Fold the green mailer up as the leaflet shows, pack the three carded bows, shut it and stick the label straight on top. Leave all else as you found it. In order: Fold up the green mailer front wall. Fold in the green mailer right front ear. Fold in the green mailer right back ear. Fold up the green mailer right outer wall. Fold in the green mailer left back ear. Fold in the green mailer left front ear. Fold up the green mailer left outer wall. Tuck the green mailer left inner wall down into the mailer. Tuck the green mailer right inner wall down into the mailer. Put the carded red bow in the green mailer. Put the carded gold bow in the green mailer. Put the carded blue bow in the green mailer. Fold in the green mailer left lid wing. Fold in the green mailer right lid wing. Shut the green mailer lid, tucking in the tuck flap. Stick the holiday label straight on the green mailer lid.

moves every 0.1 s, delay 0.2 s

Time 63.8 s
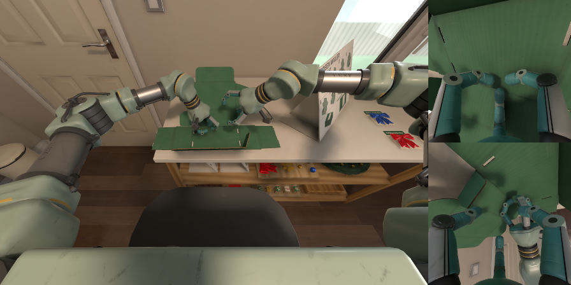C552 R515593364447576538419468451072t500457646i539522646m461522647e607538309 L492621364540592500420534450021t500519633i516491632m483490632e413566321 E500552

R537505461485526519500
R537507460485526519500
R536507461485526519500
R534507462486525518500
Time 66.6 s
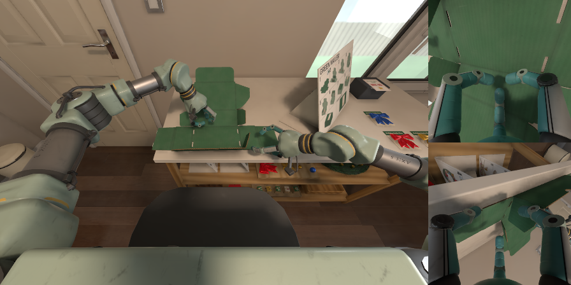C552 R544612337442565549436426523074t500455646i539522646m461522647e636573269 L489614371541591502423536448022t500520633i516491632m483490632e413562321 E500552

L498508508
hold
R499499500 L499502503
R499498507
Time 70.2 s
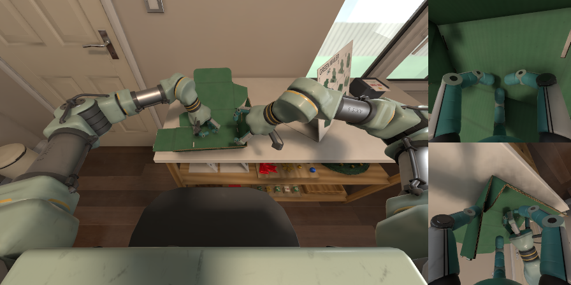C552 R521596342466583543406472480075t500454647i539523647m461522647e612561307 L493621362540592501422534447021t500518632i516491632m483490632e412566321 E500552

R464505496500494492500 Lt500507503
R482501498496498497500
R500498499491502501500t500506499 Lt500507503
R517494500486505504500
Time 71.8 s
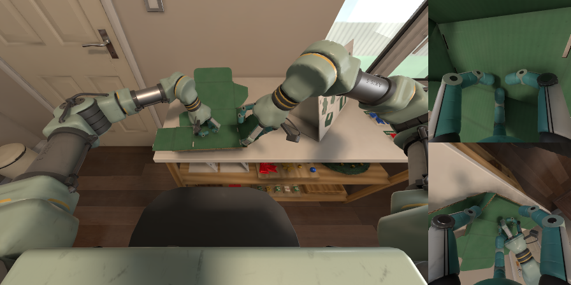C552 R526587332469593521405471489074t500455647i539523647m461522647e611552308 L493621362540592501422534447022t500519632i516491632m483490632e412566321 E500552

hold
hold
R490506520492509503500t500504496i496497496m504498496 L497495496t500512503i504498500m497498500
R481513541483519506500t500509492i489493487m510494487 L495482495t500522503i511494500m489494500
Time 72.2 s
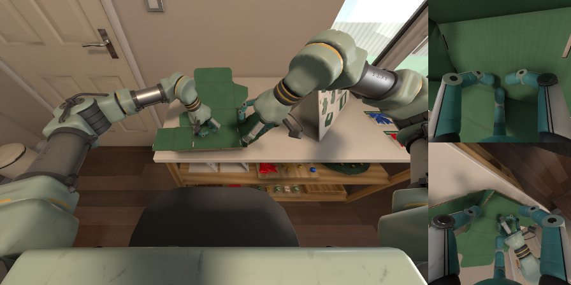C552 R526585332469593520405470489074t500455647i539523647m461522647e610550308 L493621362540592501422534448021t500519632i516491632m483490632e412566321 E500552

R474520559476526509500t500512488i490494486m511494487 L493464494500498498500t500528507i518490509m483490509
R471524564474529509500t500512490i491495490m509495491 L492447495501498498500t500527512i516490513m484491513
R469530561476527509500t500508494i491495496m509495497 L492438493501497499500t500509510i512493511m488493511
R467538554479524508500i491495499m509495499 L490437493502499500500t500498506i507496506m493496506
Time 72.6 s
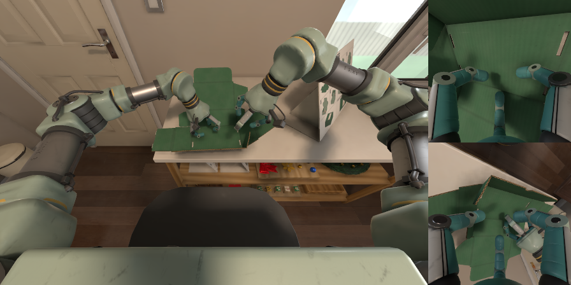C552 R521589344466593510407465513049t500467637i528516635m472516635e604553312 L492615360541591501423535447057t500544638i529483638m471483638e410563320 E500552

R466551540486517506500t500502499i495497500m505497499 L483454497508507499500t500493501
R468560525t500504500i496497500m505497500 L475474504516517497500t500495499
R476561512t500506500i496498500 L468490509523524496500t500498499
R486553504t500506500i497498500m503498500 L465497512526527495500
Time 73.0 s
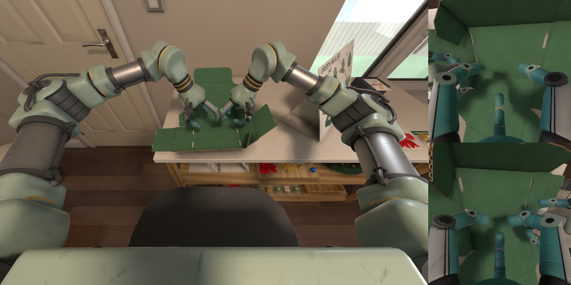C552 R510601360459591498417464543033t500473633i520512633m480512633e590562320 L488597359541591505422538450074t500546647i539478646m461478646e406553319 E500552

R494537500t500504500 L464499512527528496500
R499523499t500500499i498499499m503498499 L464499512527529496500
R500513499t500503497i494496496m506496496 L465499512527529496500
R500510499500500500500t500501499i498499499m502499499 L465499512527529496500
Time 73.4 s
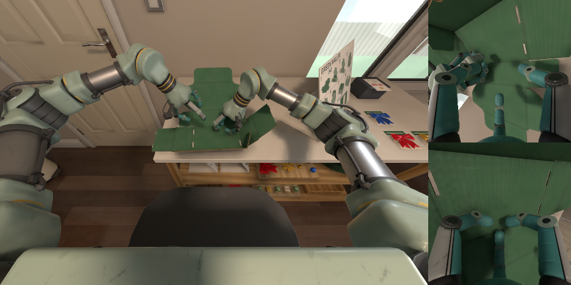C552 R505618362459591498418464544023t500479633i517510633m483510633e585573320 L478596363549586517415551487073t500545646i539478647m461477646e395554312 E500552

R500508499t500502501i502501501m498501501 L465500513527528496500
R500509499t500500502i503502502 L465502513527527496500
Rt500500502 L467517517523524496500
Rt500499502 L472533520519520497500
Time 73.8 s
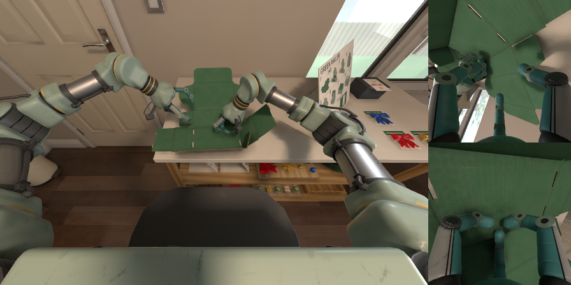C552 R505620363459591498418464545019t500482631i515508632m485508632e584575320 L467596368559577524420552529073t500545646i539478647m461477646e385559305 E500552

Rt500498503 L486547518512513498500
L500550512
Rt500497503 L516536503
Rt500497503 L525517494
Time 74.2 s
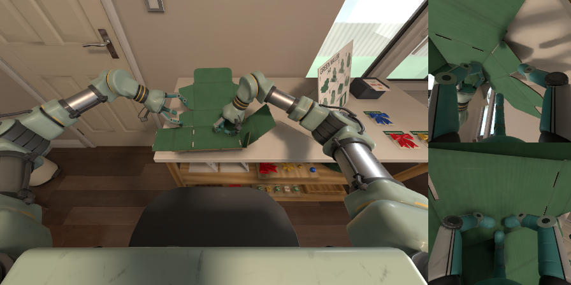C552 R506621363460592497418466545020t500482631i516509632m484509633e584575321 L459606374566570525430546555073t500545646i539478647m461477646e381567300 E500552

L525498485e503497503
Rt500497503 L520488477e497492499
R499508499501500502500 L518481474
Rt500497503 L520480473
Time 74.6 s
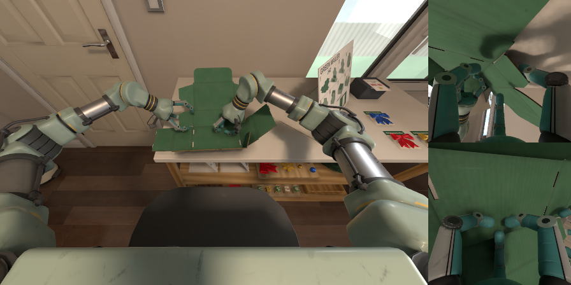C552 R505621363460592497418466545021t500482632i516509632m484509633e583575321 L466612372567570525431545556074t500545646i539478647m461477646e383572301 E500552

L525482477
L530485482
Rt500497502 L535491490
L537497497
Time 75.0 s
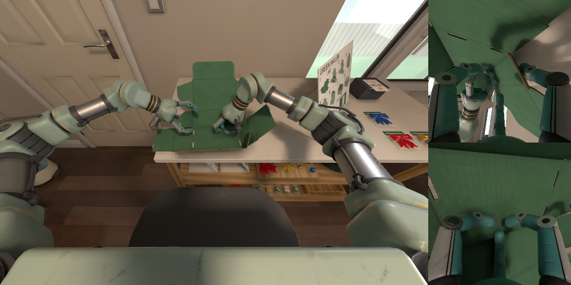C552 R506621363461592497418466545021t500482633i516509632m484509633e584575321 L472607364566570526431545556075t500546646i539478647m461477646e382569301 E500552

Rt500496502 L534503504
L529505507t500497500
L517497505
Rt500496503 L504485501t500498501
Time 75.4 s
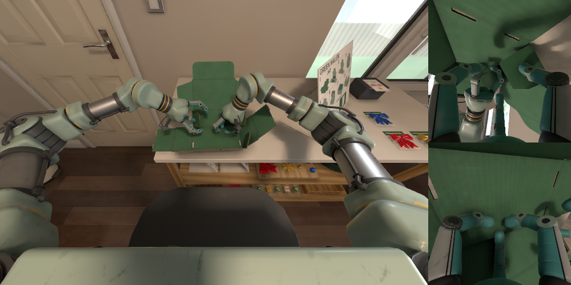C552 R505621363460592497418466545021t500481632i516509632m484509633e583575321 L483606363566570525431545556074t500546646i539478647m461477646e387569305 E500552

L493470496
L487459494
L484453493
L484452494
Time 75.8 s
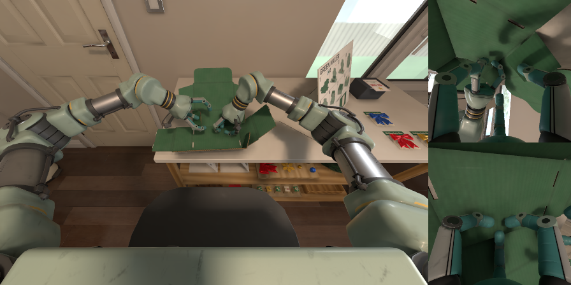C552 R505621363460592497418466545021t500481632i516509632m484509633e583575321 L484601364567570526431545556073t500544647i539478647m461477646e389568308 E500552

L488465495t500501499
L493479497
hold
hold
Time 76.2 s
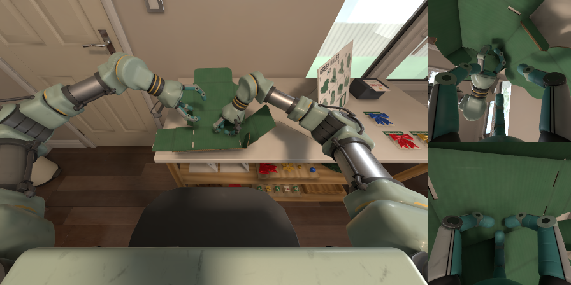C552 R505621363460592497418466545021t500481632i516509632m484509633e583575321 L480588362567570526431545556073t500544647i539478647m461477646e386560306 E500552

Rt500495503
hold
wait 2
L500500500
hold
